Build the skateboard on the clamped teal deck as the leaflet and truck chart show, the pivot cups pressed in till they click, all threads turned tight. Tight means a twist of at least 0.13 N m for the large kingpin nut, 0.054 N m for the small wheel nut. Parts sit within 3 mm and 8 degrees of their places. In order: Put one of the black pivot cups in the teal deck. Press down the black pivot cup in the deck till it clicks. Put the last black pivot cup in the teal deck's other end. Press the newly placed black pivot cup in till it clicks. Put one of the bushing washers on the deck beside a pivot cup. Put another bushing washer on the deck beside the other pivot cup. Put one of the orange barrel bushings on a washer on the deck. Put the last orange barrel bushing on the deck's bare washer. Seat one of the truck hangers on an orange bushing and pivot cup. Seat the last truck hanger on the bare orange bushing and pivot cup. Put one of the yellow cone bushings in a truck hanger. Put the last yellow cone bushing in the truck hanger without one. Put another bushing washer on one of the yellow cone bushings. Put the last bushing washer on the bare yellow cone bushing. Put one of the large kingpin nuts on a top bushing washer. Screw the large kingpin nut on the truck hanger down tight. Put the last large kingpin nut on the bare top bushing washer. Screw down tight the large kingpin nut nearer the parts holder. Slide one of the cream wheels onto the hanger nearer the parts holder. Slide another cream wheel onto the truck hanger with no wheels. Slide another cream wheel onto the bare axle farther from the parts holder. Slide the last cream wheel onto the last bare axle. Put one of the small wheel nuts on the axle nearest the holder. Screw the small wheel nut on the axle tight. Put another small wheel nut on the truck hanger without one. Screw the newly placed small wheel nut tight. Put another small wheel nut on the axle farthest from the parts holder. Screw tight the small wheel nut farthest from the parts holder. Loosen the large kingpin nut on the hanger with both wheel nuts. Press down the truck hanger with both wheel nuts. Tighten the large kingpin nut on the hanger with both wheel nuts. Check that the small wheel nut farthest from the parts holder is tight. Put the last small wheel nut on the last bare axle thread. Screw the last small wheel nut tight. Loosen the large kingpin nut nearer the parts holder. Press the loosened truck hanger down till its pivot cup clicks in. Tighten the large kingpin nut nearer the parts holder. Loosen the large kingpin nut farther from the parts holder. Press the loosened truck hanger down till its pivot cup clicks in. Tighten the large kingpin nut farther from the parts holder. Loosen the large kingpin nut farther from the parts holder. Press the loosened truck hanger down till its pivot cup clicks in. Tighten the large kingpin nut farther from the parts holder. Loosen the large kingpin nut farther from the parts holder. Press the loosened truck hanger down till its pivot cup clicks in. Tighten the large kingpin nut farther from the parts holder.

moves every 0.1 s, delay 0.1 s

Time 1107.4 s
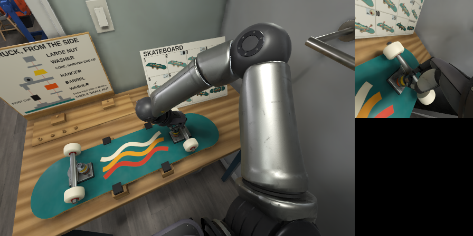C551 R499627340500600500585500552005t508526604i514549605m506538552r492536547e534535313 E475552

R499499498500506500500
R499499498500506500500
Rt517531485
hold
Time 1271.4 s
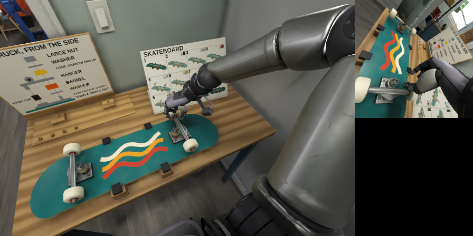C551 R499610339500600500400500509015t513520604i513558606m505537563r492534555e555518294 E475552

R499512499
R499523499500499500500
R499533499
R499534499
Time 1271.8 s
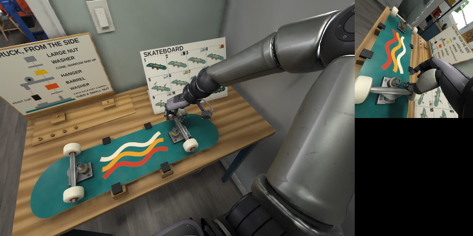C551 R499615340500600500400500508015t513520604i513558606m505537563r492534555e555520297 E475552

R499525499500500500500
hold
hold
R500500499
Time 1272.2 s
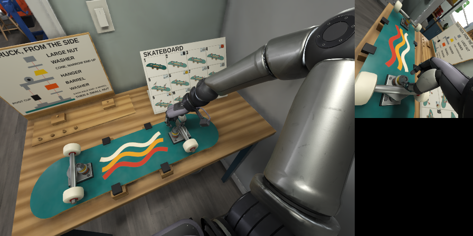C551 R499623339500600500400500508015t513520604i513558606m505537563r492534555e557525302 E475552

hold
hold
hold
R498503500
R497506500500503500500
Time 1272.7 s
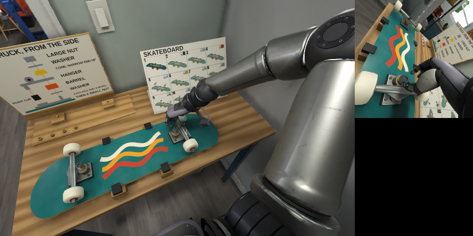C551 R499623339500600500400500508015t513520604i513558606m505537563r492534555e557526302 E475552

R497508501500521500500
R498506500500542500500
R500503499500558500500
R501501498500564500500e502495494
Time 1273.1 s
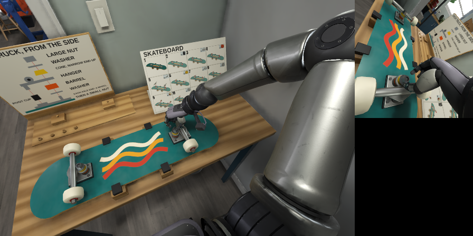C551 R498625340500600500404500527015t513520604i513558606m505537563r492534555e557526302 E475552

R501500498500566500500
R501500499500566499500e484499506
R501500499500567499500
R501500499500567499500
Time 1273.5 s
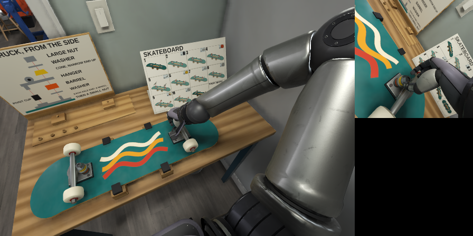C551 R498625340499600499448500585015t513520604i513558606m505537563r492534555e556525301 E475552

R501499499501567499500
R500499499501566499500
R500499499501566499500
R499500498500566499500
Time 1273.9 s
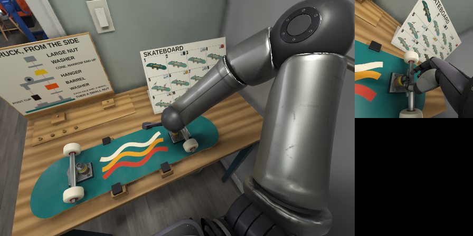C551 R499625340499600500522500597015t513520604i513558606m505537563r492534555e541524305 E475552

R499500498500566499500
R499500497500566500500
R499500497500566500500
R499499498500567500500
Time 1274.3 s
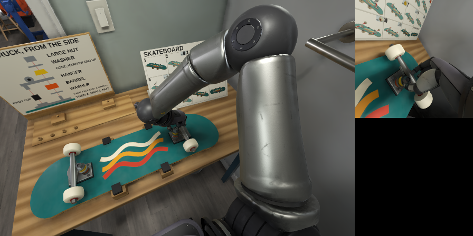C551 R499625340500600501584500555015t513520604i513558606m505537563r492534555e529528308 E475552

R498499498499566500500
R498499498499566500500
R499500498499566500500
R499500499500563500500
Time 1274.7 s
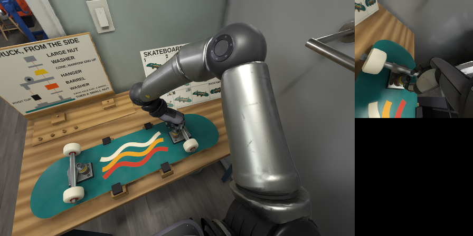C551 R499625339500600500598500481015t513520604i513558606m505537563r492534555e524535313 E475552

R499503499500545500500
R499505499500524500500
R500505499
hold
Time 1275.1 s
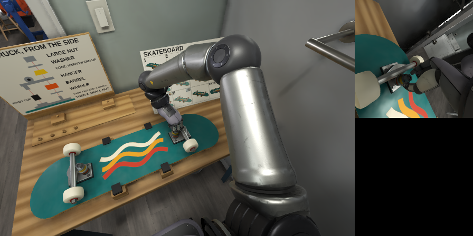C551 R498626339500600500572500431015t513520604i513558606m505537563r492534555e526541316 E475552

hold
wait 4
R500500498
hold
hold
